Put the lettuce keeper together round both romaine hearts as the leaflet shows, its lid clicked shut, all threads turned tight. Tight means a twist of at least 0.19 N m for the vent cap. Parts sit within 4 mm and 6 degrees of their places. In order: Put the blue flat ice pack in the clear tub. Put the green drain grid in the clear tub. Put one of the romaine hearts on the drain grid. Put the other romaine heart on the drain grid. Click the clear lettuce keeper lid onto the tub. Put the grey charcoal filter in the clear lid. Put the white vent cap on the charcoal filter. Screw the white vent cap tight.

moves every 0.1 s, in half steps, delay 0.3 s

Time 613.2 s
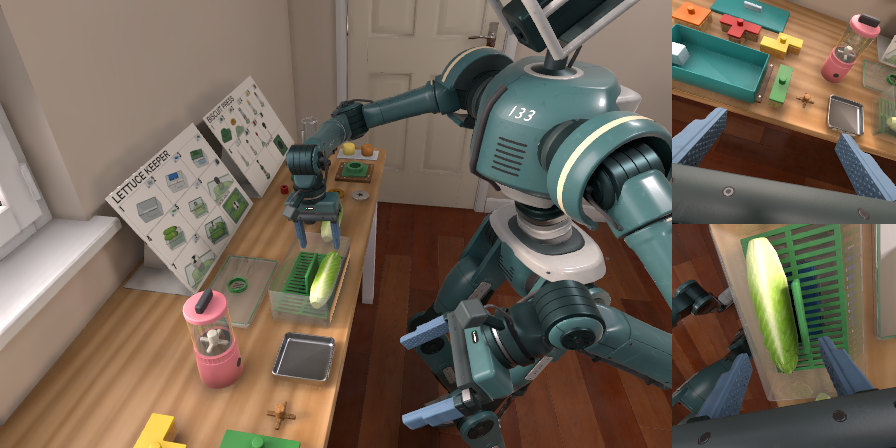C535 R490659458510599498403510522068e510613526 L523630344424564509511500599110e632628340

R507500616502498505500
R508508615503498506500
R509520608503498506500
R508548590503498504500
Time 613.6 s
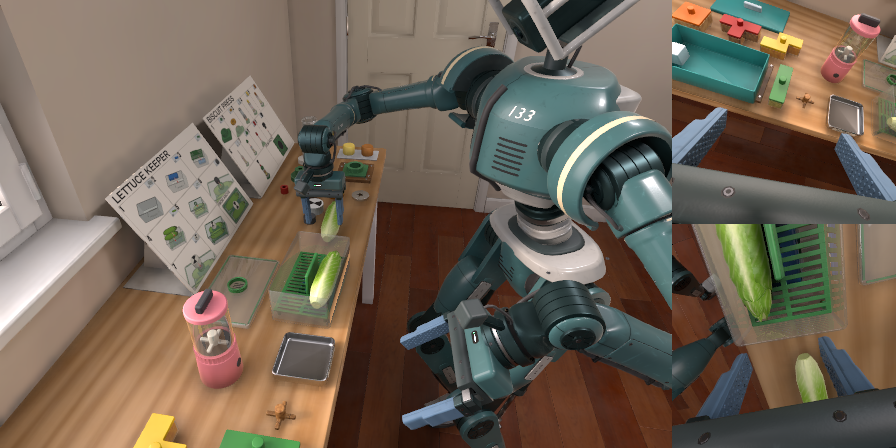C535 R492659485504600498402505521068e520610555 L523630344424564509511500599110e632628340

R504570565501498503500
R503570538501498503500
R501552516
R501528503
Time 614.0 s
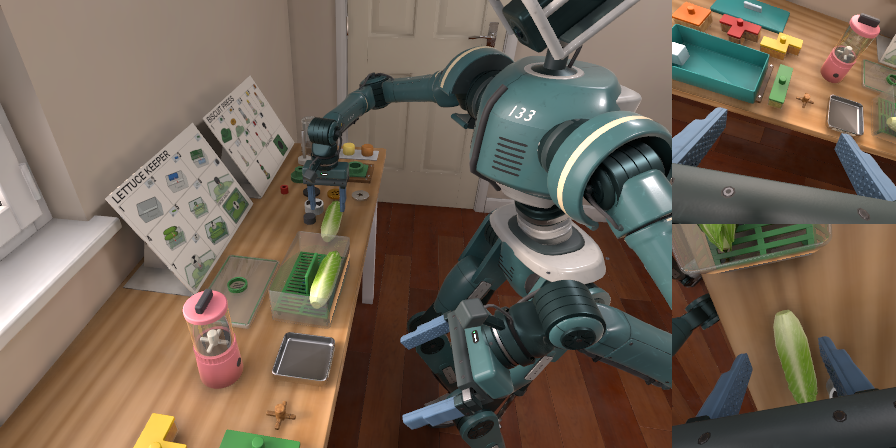C535 R494666503501600500402501519068e530608567 L523630344424564509511500599110e632628340

hold
hold
R500500500
R500504500
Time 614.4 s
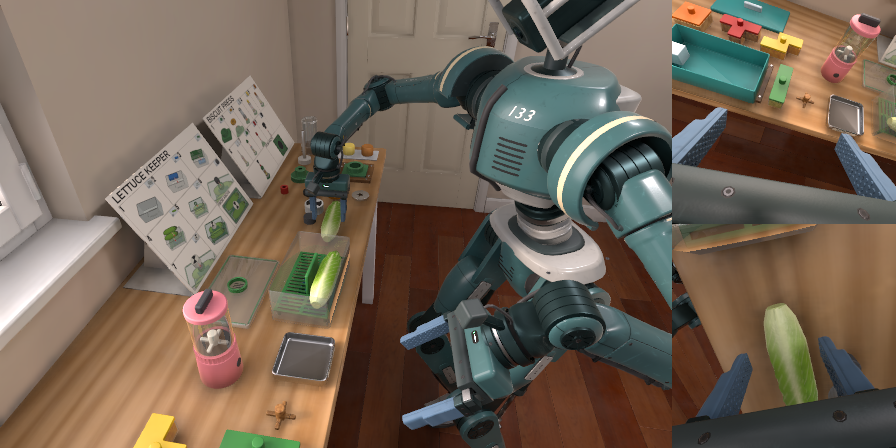C535 R494675506500600500402500519068e533610569 L523630344424564509511500599110e632628340

R498518499500498500500
R498534499
R499544502
R500544500
R500538500
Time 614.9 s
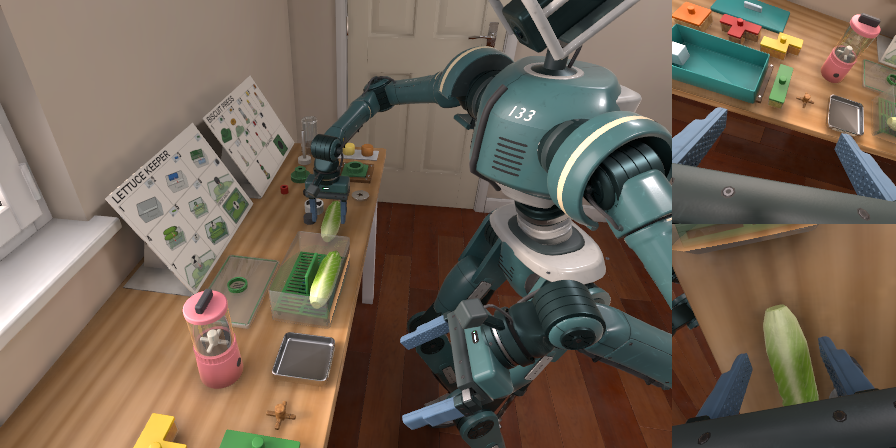C535 R494678506500600500402500518068e533610569 L523630344424564509511500599110e632628340

R500526500
R500514500
R500506500
hold
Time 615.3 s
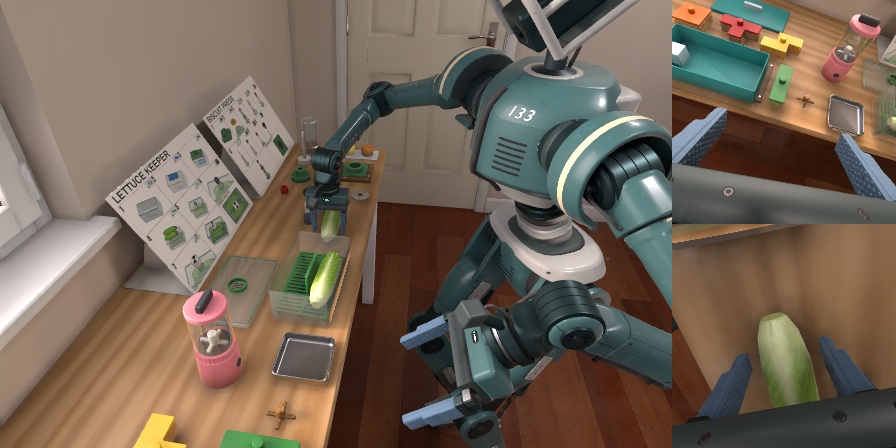C535 R494686506500600500402500518068e533614568 L523630344424564509511500599110e632628340

hold
R500498500500500500496
hold
R500500500500500500496
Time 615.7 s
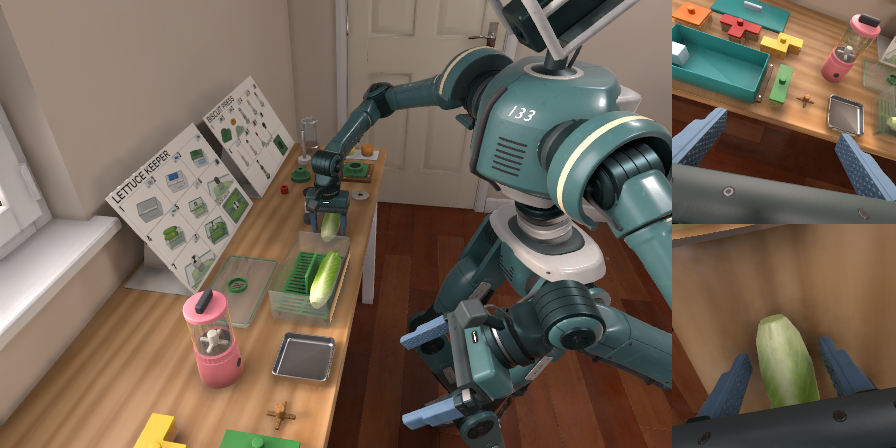C535 R494687506500600500402500518068e533614567 L523630344424564509511500599110e632628340

R500500500
R500500500500500500496
hold
R500500500500500500496
